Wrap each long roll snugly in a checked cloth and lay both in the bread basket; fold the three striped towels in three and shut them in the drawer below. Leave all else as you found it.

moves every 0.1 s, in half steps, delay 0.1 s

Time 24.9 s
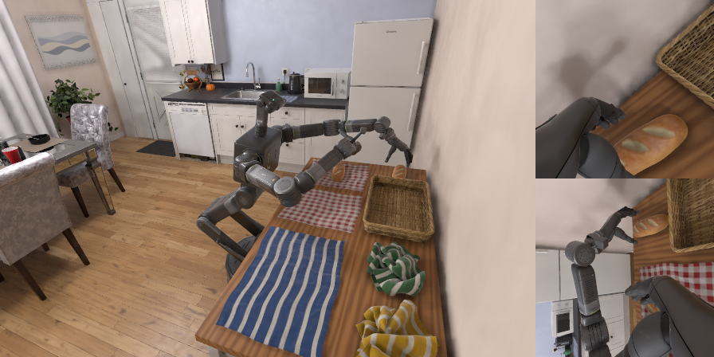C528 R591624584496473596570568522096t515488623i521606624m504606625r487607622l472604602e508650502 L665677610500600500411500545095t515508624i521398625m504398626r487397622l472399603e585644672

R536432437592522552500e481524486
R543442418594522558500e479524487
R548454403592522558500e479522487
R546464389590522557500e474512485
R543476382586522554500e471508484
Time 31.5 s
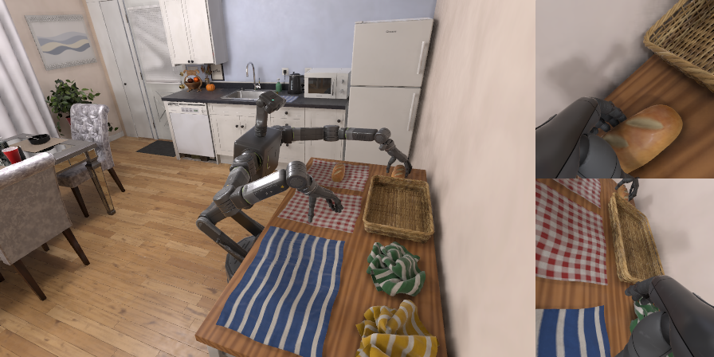C528 R541659476509599486584500554096t515488623i521606624m504606625r487607622l472604602e453646487 L666692610500600500412499547076t515499624i521408625m504407625r488407622l472409608e585652671

Lt500495500i500506500m500505500r500505500l500505501
Lt500495500i500507500m500505500r500505500
Lt500495500i500506500m500505500r500505500l500504500
Lt500495500i500501500m500505500r500505500l500504500
Lt500497500i500502500m499500500r500506500l500502500
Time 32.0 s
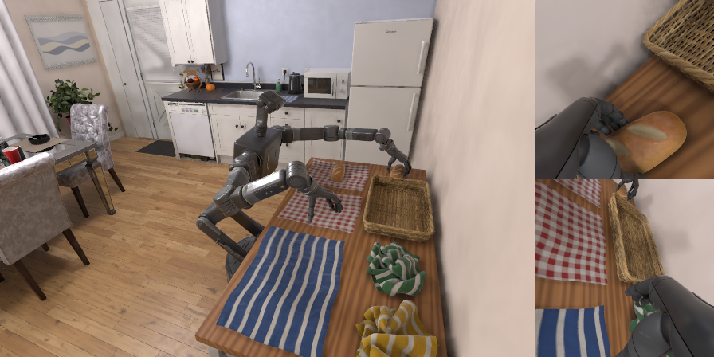C528 R541659476509599486584500554096t515488623i521606624m504606625r487607622l472604602e453646487 L666692610500600500412499547066t515494624i521415625m504413626r488413622l473416610e585652671

Lt500495500i500503500r500500499
Lt499494500i500504500m500501499
Lr501500500l500501500
Li500504500m500502500r500501501
Lt500494500l500502500
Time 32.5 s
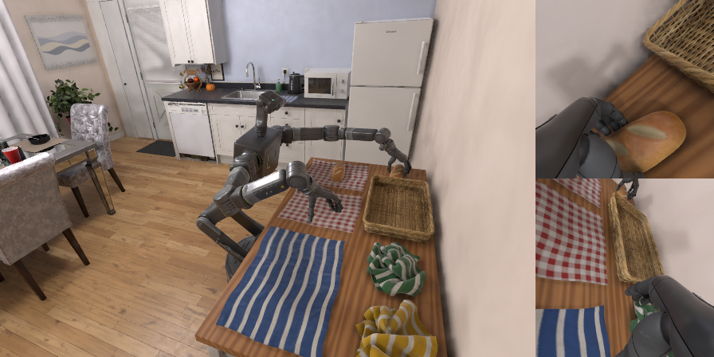C528 R541659476509599486584500554096t515488623i521606624m504606625r487607622l472604602e453646487 L666692610500600500412499547064t515493624i521416625m504413625r488413621l473417610e585652671

hold
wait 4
L494482502
L491466504
L491454504t501495500i500504500m500502500l500501500
L490454502t500496500i500504500m500503500l500502500
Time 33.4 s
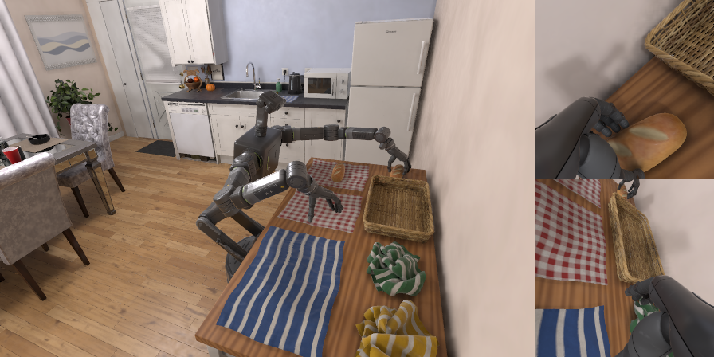C528 R541659476509599486584500554096t515488623i521606624m504606625r487607622l472604602e453646487 L666689610500600500412499547057t515488624i521419625m504414625r488414622l473419610e585650672

L490456502i500504500m500503500l500503500
L490460502t500497500i500504500m500504500r500505500
L493472503t500496500i500505500m500505500l500503500
Lt500496500m500505500l500503500
L499498503t500496500i500504500m500505500r500505500l500503500
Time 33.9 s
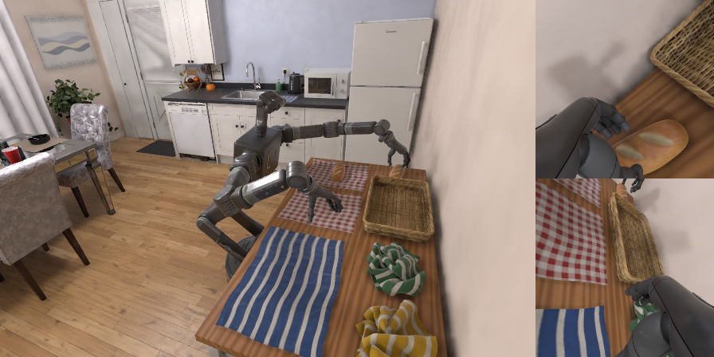C528 R541659476509599486584500554096t515488623i521606624m504606625r487607622l472604602e453646487 L664680610500600500412500547045t515483624i521425625m504420625r488418622l472423610e585647673

Lt500496500i500504500m500505500r500505500l500504500
Li500504500m500505500r500505500
Lt500496500i500504500m500505500r500506500l500504500
Lt500496500i500504500m500505500r500506500l500504500
Lt500496500i500504500m500505500r500506499l500504500
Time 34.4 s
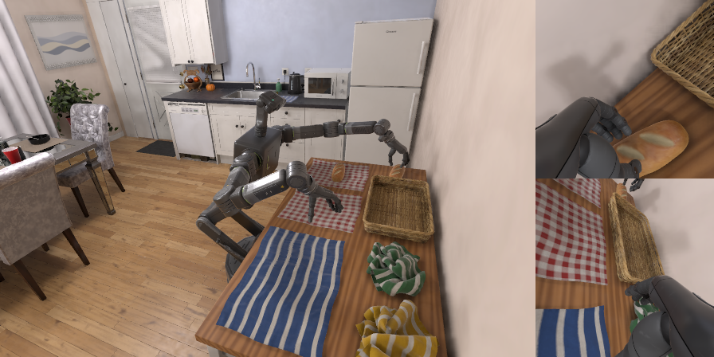C528 R541659476509599486584500554096t515488623i521606624m504606625r487607622l472604602e453646487 L664680610500600500412499547033t515478624i521431625m504428625r488426622l472428610e585647672

Lt500504500i500493500m500496500r500497500l500494500
L500498504500502500500t500511500i500486500m500489500r500490500l500487500
L499500509500504500500t500517500i500482500m500484500r500486500l500482500
L500500511500504500500t500518500i500482500m500483500r500484500l501486499
L501502513499506498500t500518500i500482500m500483500r500482500l501488497
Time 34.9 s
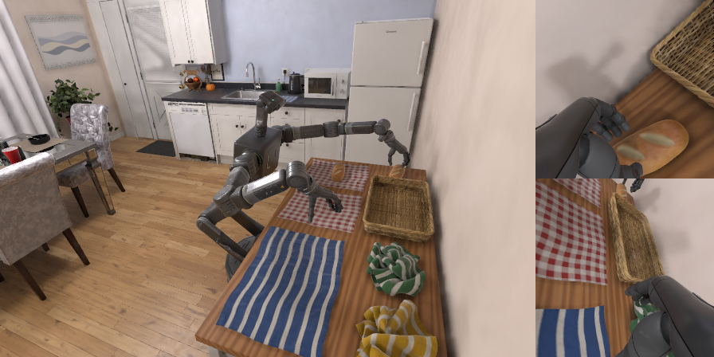C528 R541659476509599486584500554096t515488623i521606624m504606625r487607622l472604602e453646487 L664680610499600501412499548056t515488625i521417625m504417626r488418622l472414610e585647673

L501500513499506498500i500488500m500488500l500490496
L500502511500506500500
L501500508498504501500
L501500506
L500498504500502500500
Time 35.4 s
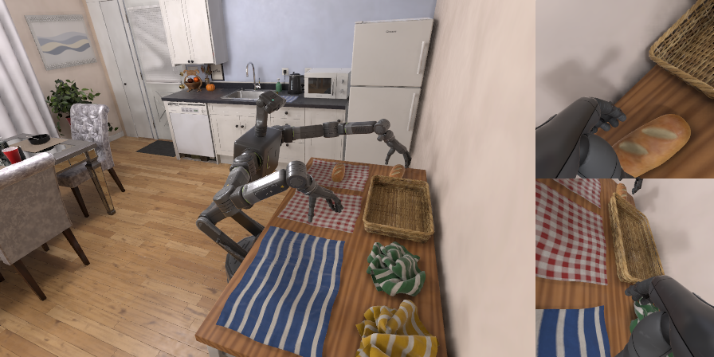C528 R541659476509599486584500554096t515488623i521606624m504606625r487607622l472604602e453646487 L665681612500600500415500552086t515504625i521403625m504403626r488402622l472403606e585648674

hold
hold
hold
L499514503
L499532503
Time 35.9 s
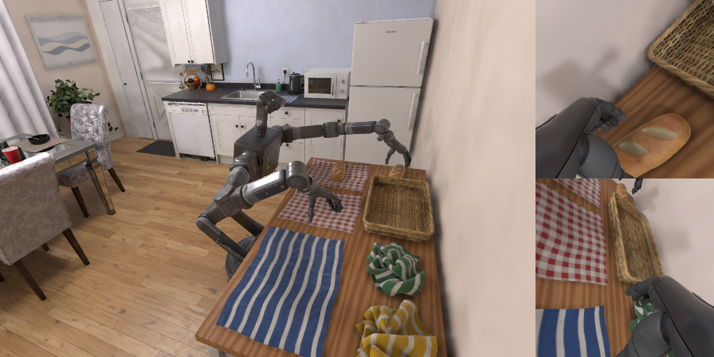C528 R541659476509599486584500554096t515488623i521606624m504606625r487607622l472604602e453646487 L665682612500600500415500553086t515504625i521403625m504403626r488402622l472403606e585648674

L498544505
L497544503
L499542503
L499540503
L499524503
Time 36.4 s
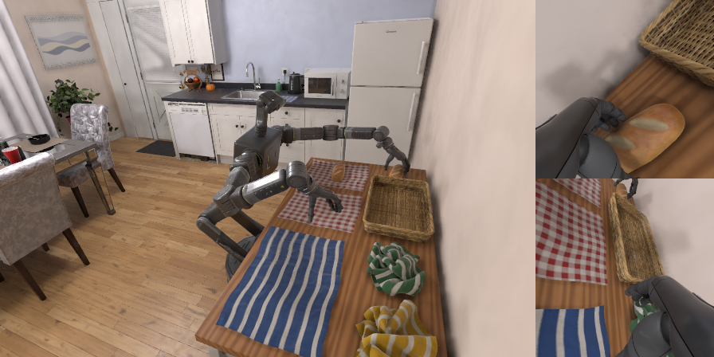C528 R541659476509599486584500554096t515488623i521606624m504606625r487607622l472604602e453646487 L665693612500600500415500553086t515504625i521403625m504402626r488402622l472403606e585654676

hold
hold
hold
Lt500495500i500505500m500499500r500504500l500504502
hold
Li500505500r500504500l500504502
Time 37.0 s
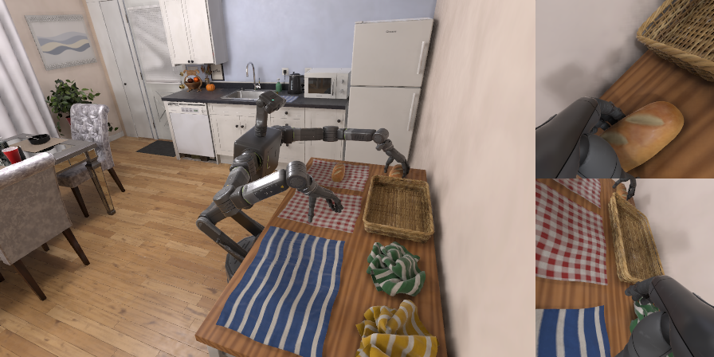C528 R541659476509599486584500554096t515488623i521606624m504606625r487607622l472604602e453646487 L665694612500600500415500553081t516500625i521406625m504402626r488405622l472406607e585655676

Lt499496500i500498500r500504500l500505502
Lt499496500r500504500
Lt500496500r500499500l500504501
Lt500496500r500498500l500504500
Lt500496500l500504500
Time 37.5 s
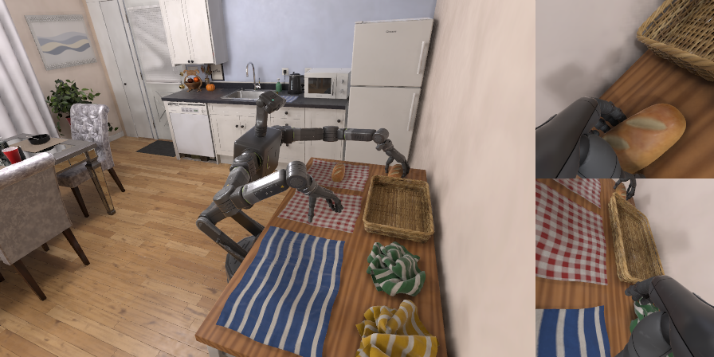C528 R541659476509599486584500554096t515488623i521606624m504606625r487607622l472604602e453646487 L665694613500600500415500553077t515494625i521404625m504401626r487407622l472413609e585655676

Lt500496500l500504500
Lt500497500l500505500
Lt500501500l500501500
Lt500497500i500503501m500501500l500491498
Lt500492500i500505501m500502500r500501500
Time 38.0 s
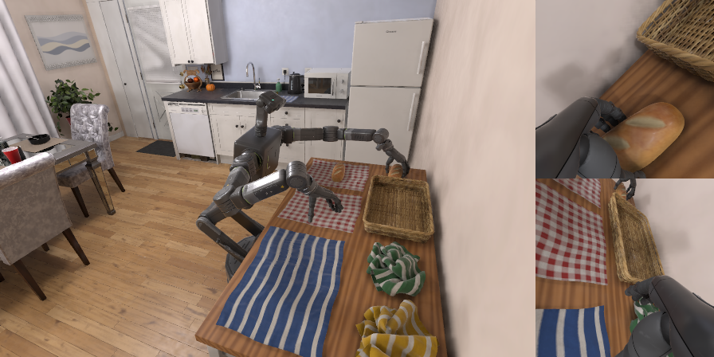C528 R541659476509599486584500554096t515488623i521606624m504606625r487607622l472604602e453646487 L665694612500600500415500553074t515492625i521405626m504401626r487406622l472414609e585655676

hold
Lt500493500i500504500m500502500l501498500
Li500505500m500502500l501500501
Lm500502500
Li499506500m500502500l500499500
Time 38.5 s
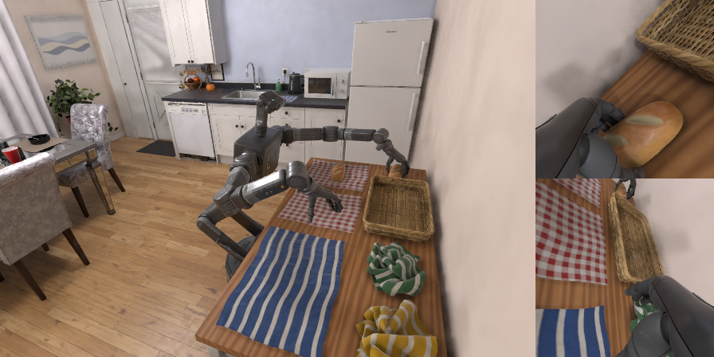C528 R541659476509599486584500554096t515488623i521606624m504606625r487607622l472604602e453646487 L665694612500600500415500553067t515488625i521407626m504404625r487407622l473408608e585655676

Lt500494499m500502500l500501500
hold
Lt501493499i500506500m500502500l500503501
hold
Lt501493500i500507501m500502500l500502501
hold
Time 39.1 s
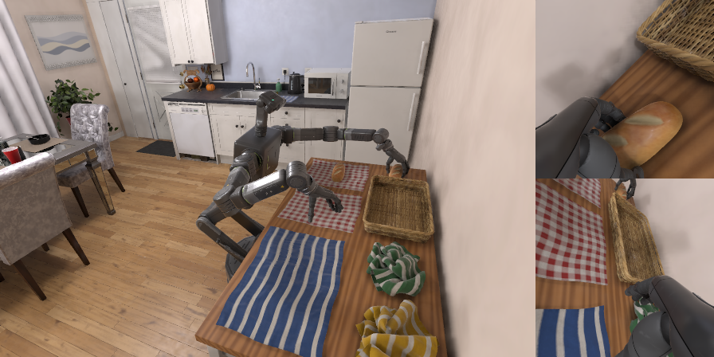C528 R541659476509599486584500554096t515488623i521606624m504606625r487607622l472604602e453646487 L665694612500600500415500553064t515487624i521409625m504407625r487407622l473410609e585655676

hold
L497488503
L496476502t500493499i500506500m500501500l500499500
L496464502
L494458501
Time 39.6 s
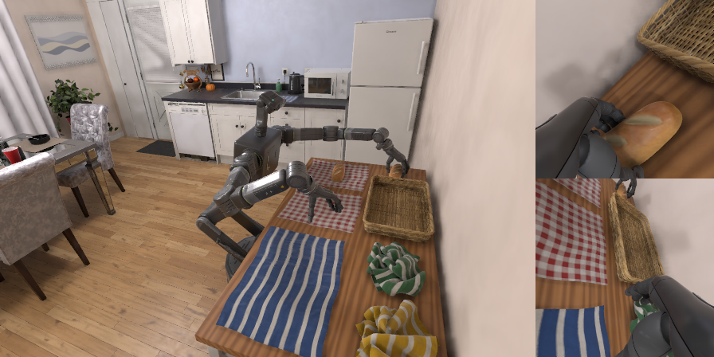C528 R541659476509599486584500554096t515488623i521606624m504606625r487607622l472604602e453646487 L664692612500600500415500553062t515486624i521410626m504408625r487407622l473411609e585653676

L494456502
L494460502i500507500m500502500
L496468502
L496476502
L498484501t501493500
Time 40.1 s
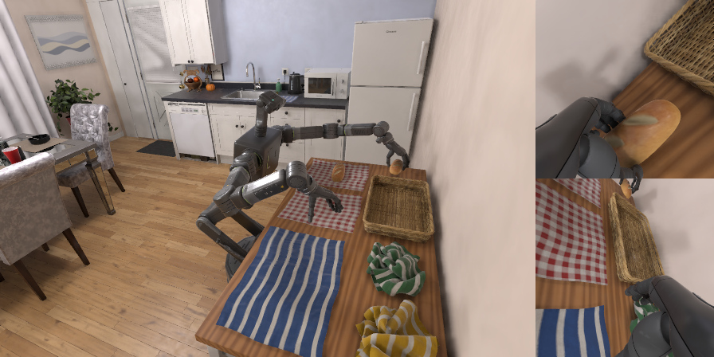C528 R541659476509599486584500554096t515488623i521606624m504606625r487607622l472604602e453646487 L664683612500600500415500553060t515485624i521411626m504410626r487407622l473411609e585649675

hold
hold
L497498503
hold
hold
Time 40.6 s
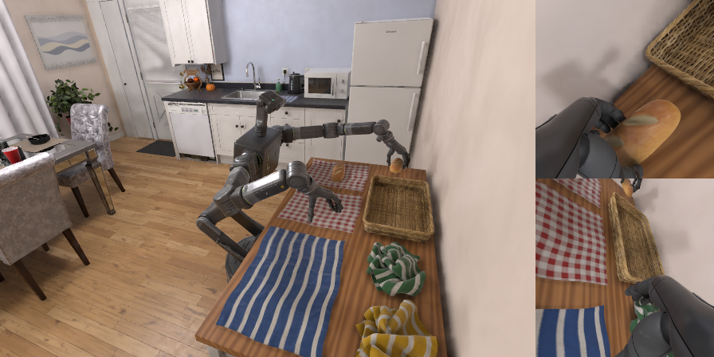C528 R541659476509599486584500554096t515488623i521606624m504606625r487607622l472604602e453646487 L663682612500600500415500553059t515484625i521411626m504410626r487407622l473411609e585649675

L478484509e498492525
L458470518499498498500e496488552
L437458525t501493499i499507500m500501500e492488569
L423458524500498500500e488490568
L415468519501498502500e488492559
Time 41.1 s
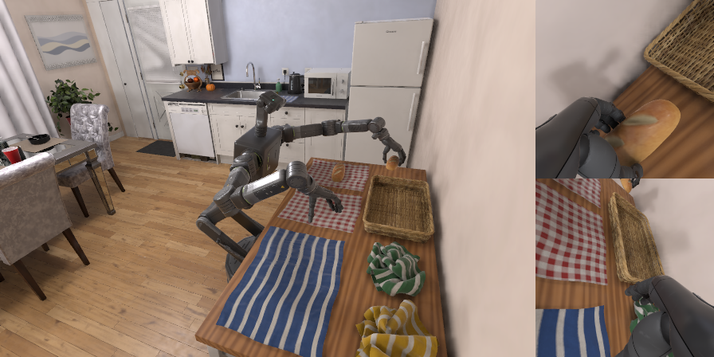C528 R541659476509599486584500554096t515488623i521606624m504606625r487607622l472604602e453646487 L655676615501600500414501552058t515484624i521411625m504410626r487407622l473411609e583647688

L413480511499496503500e486496554
L409488500
L405490491
L400492480501498502500
L401492471501496502500
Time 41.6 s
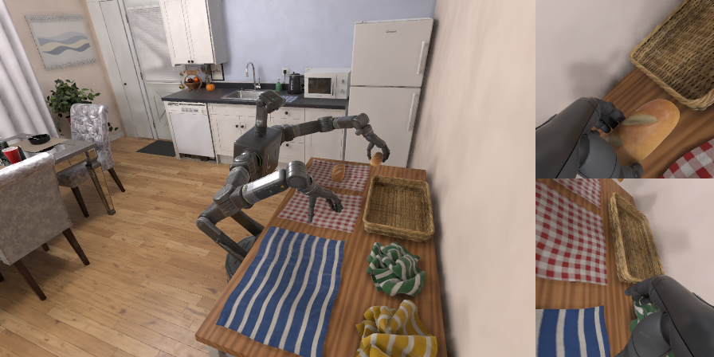C528 R541659476509599486584500554096t515488623i521606624m504606625r487607622l472604602e453646487 L632672615500600500413501550057t515483624i521412625m504410626r487407622l473411609e580647698

L399492463500496500500
L401494457
L406494453500498500500e509484466
L412496451501498502500e511482459
L419498448501498502500t500494499i500507500m500502500
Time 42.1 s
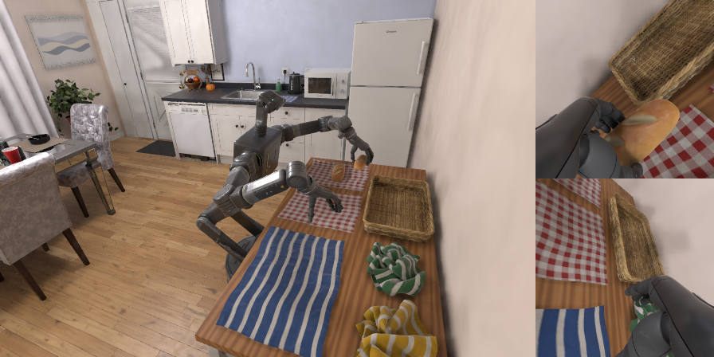C528 R541659476509599486584500554096t515488623i521606624m504606625r487607622l472604602e453647487 L608671605501600500412501547057t516483624i521412625m504410626r487407622l473411609e582644692

L425498447
L428500444500498500500
L428500439500498500500
L431502434
L431504430499498503500e500486413
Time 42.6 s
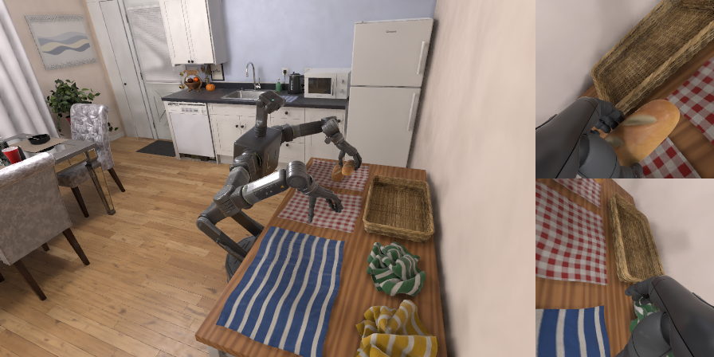C528 R541659476509598486584500554096t515488623i521606624m504606625r487607622l472604602e453646487 L590672590500600500411500546056t515483624i521412625m504411626r487407622l473411609e584642675

L432506427e495484411
L434506426500498500500
L435510423
L437512425499498498500e476474408
L441512423e471472412
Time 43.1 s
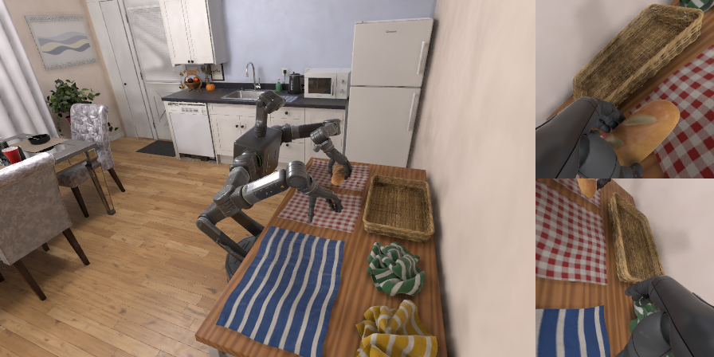C528 R541659476509599486584500554096t515488623i521606624m504606625r487607622l472604602e453646487 L573674571500600501410500544056t515483624i521413625m504412626r487407622l473411609e581638652

L444512426498498501500e468480416
L448520429498498501500e467500416
L450528430e462494421
L457536436e460492428
L465538443500498500500e463496438
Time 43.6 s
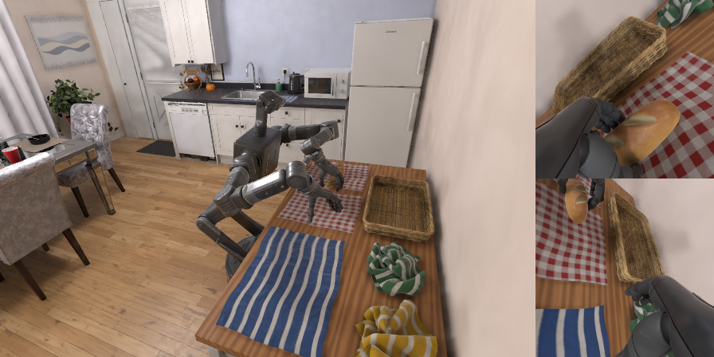C528 R541659476509598486584500554096t515488623i521606624m504606625r487607622l472604602e453646487 L560680552500600500410500543056t515483624i521413625m504412626r487407622l473411609e573634633

L472534455e469508448
L480526467e476514460
L488516483
hold
hold
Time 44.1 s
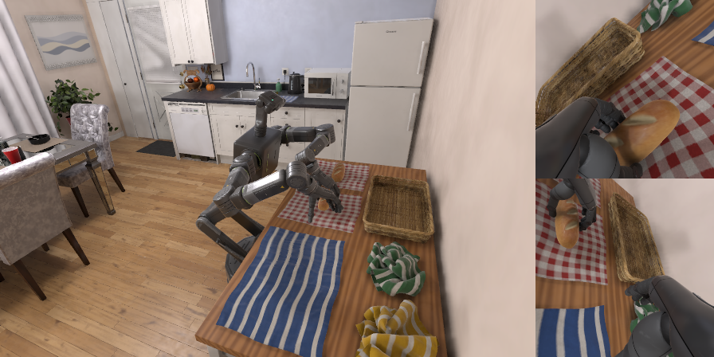C528 R541659476509599486584500554096t515488623i521606624m504606625r487607622l472604602e453646487 L555687542500600501409500542056t515483624i521413625m504412626r487407622l473411609e568636625

hold
hold
L497504503500498500500
L494512502
L494518502
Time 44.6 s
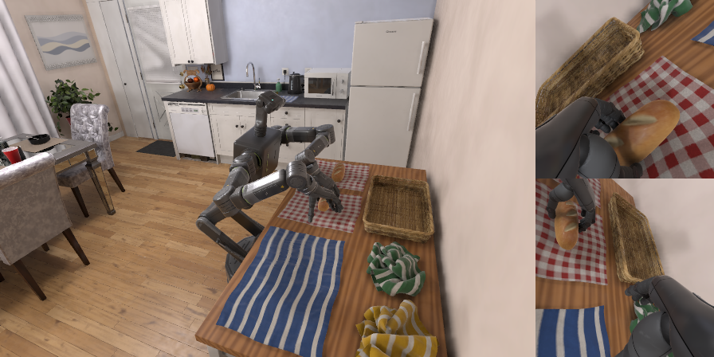C528 R541659476509599486584500554096t515488623i521606624m504606625r487607622l472604602e453646487 L555689542500600500409500541056t515483624i521413625m504412626r487407622l473411609e568637624

L494518502499498498500
L494516502
L494516502500498500500t501493499m500501499
hold
hold
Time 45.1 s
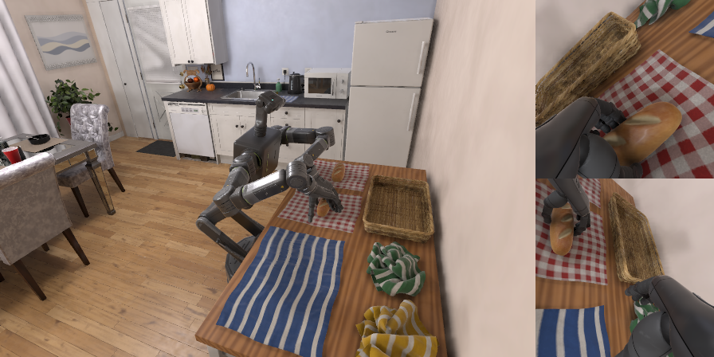C528 R541659476509599486584500554096t515488623i521606624m504606625r487607622l472604602e453646487 L554693542500600500408500540056t515483624i521413625m504412625r487407622l473411609e568640623

hold
L499498503t500495499i500505500
Lt500498500i500502500
Lt500501500i500499500m500499500r500499500
Lt500501500i500498500m500498500r500498500
Lt500502500i500498500m500497500r500497500l500498499
Lt500502500i500497500m500497500r500497500l500497499
Lt500508500i500495500m500494500r500494500l500493498
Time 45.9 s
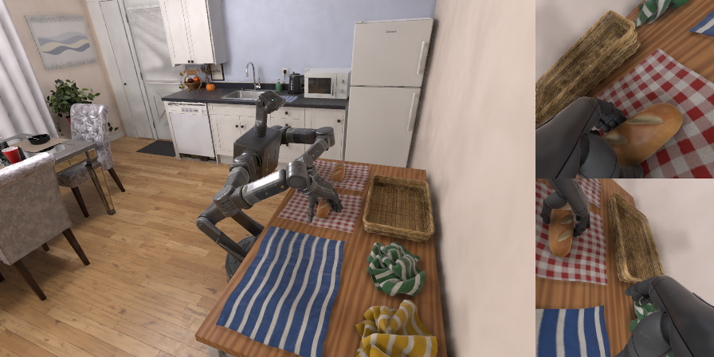C528 R541659476509599486584500554096t515488623i521606624m504606625r487607622l472604602e453646487 L554693542500600500408500540060t515485624i521410625m504409625r487404622l473412609e568640623

Lt500517500i500490500m500490500r500490500l499490496
Lt500520500i500490500m500487500r500491500l499487494
Li500494500m500492500l499490495
Li500498500m500498500l500495498
Lm500502500
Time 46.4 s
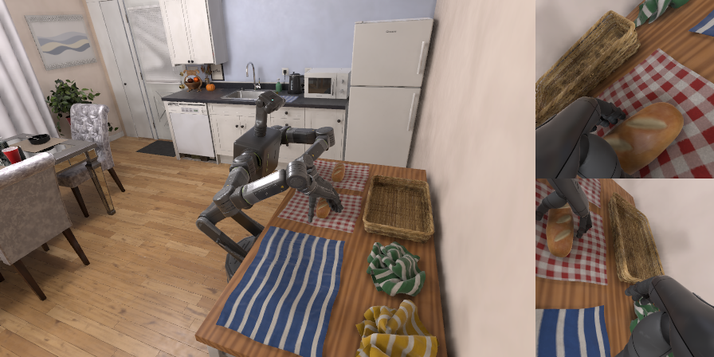C528 R541659476509599486584500554096t515488623i521606624m504606625r487607622l472604602e453646487 L554693542500600500408500540094t515507624i521398625m504396625r487394622l472398603e568640623

Li500501500r500501500l500502501
Lr500502500
Lr500503500
Lr500504500
hold
hold
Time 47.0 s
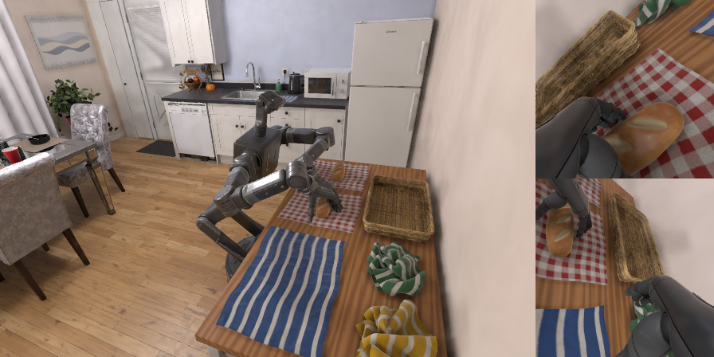C528 R541659476509599486584500554096t515488623i521606624m504606625r487607622l472604602e453646487 L554693542500600500408500540094t515507624i521399625m504398625r487398622l472401605e568640623

R507504512500494500500t500505501i500495501m500494500r500495500l500496502 L500472504498504501500t500493500i500505500m500507500r500503500l500505503
R517510523500488500500t500511501i500489501m500489500r500489500l500492504 L502446506498506501500t500488500i500511500m500512500r500509500l500511504
R526516535500482500500t500511501i500488501m500488500r500488500l500492504 L508428508500510500500t500488500i500511500m500513501r500511500
R530518539500480500500t500512500i500488500m500488500r500488500 L508430509502516499500t500488500i500511500m500513501r500511500l500508502
R532518539500480500500t500512500i500489500m500488500r500488500l501494503 L515442511501526497500t500494500i500510500m500511500r500511500l500506500e512470528
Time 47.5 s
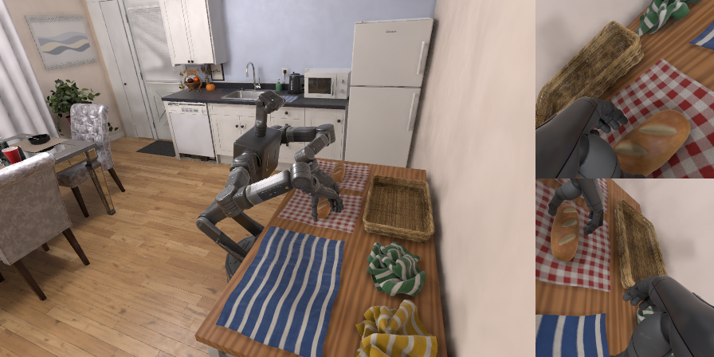C528 R546663481511599487578500562077t515500624i521592626m504593625r488593622l472596606e456647487 L555682543500600500411500546067t515494624i521412626m504412626r487410622l472412609e569635627

R530516535498482501500t500512500i500489500m500488500r500488500l501490503 L520462511501536497500t500494500i500504500m500505500r500509500l500505500e517478534
R530514535500484500500t500506500i500498500m500498500r500494500 L527474512503540497500t500496500i500504500m500503500r500504500e521490539
R530512535499484498500t501519498i500491499m500496499r500495500l500492501 L531476513503542497500t500491500i500503500m500502500r500503500
R529512533500484500500t500503500i500497500m500497500r500498500 L534480514503542497500t500499500i500502500m500501500
R529512531500484500500t500511499i500492500m500494500 L539484514503542497500t500495500i500503500m500502500
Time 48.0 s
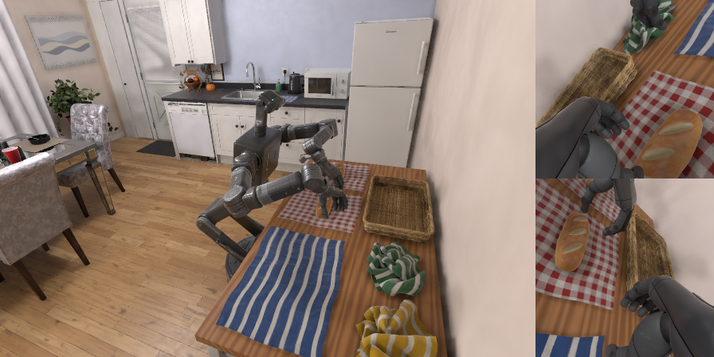C528 R553667489513598488568500573046t516520624i521579625m504582625r488581622l473584609e464648487 L562675546503600502431501573050t515485624i521420626m504420626r488419622l472417609e574632637

R529512531500484500500t499494500i500501500m500498500 L541486515503540497500t500502500i500500499m500500499
R527512532499484498500t500495500i500502500 L543488514502540495500m500500499
R526512530499484498500m500501500 L540490513502542495500i500499500m500499500
R525512528500484500500 L540492513503542497500
R526514526500484500500 L539496514501540497500
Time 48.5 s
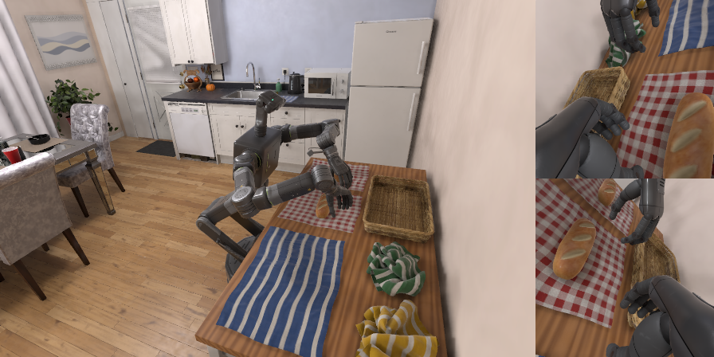C528 R561671496514598490557500582051t515514624i521580625m504580625r488581622l473583609e471649487 L573673549507600503461500592052t515486624i521420625m504419625r488419622l472417609e579636646

R527518528500486500500 L536498513500540496500
R524520527500488500500 L534506514500542496500
R524520527500490500500 L534510514499542494500
R524522525500490500500 L533516512499542494500
R522524526500490500500e524506505 L533522512499542494500
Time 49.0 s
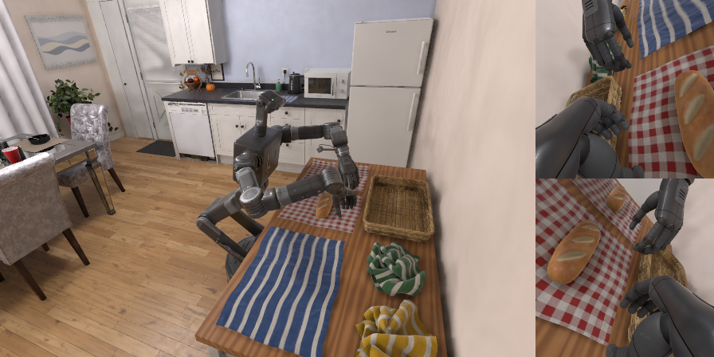C528 R567676502515599492548500587052t515514624i521580625m504580625r488581622l473583609e479651488 L582675551512599500496501600052t515486624i521420625m504419625r488419622l472417609e582643652

R521526524500490500500e524504505 L533528512500542496500
R523526523499490498500 L534532514499540494500
R522526521499490498500 L531532513499538494500
R517524519500492500500 L526530511500534496500e499524498
R513518514500492500500 L521526508500528496500e499518494
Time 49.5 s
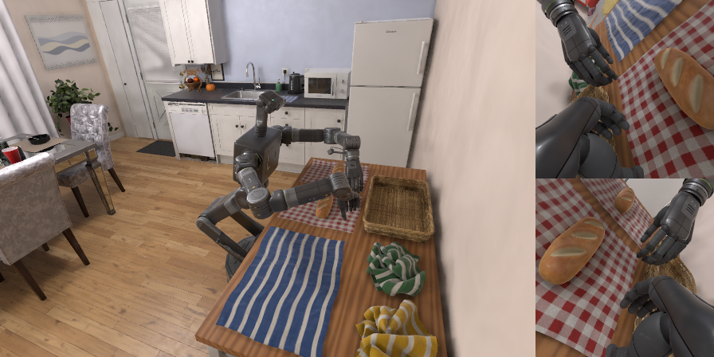C528 R573683507516598493541500591052t515514624i521580625m504580625r488581622l473583609e484653490 L591683553515599495529500596052t515486624i521420625m504419625r488419622l472417609e583651653

R509514511 L516520506498522496500e499514494
L509510505499512498500
R500500504
hold
hold
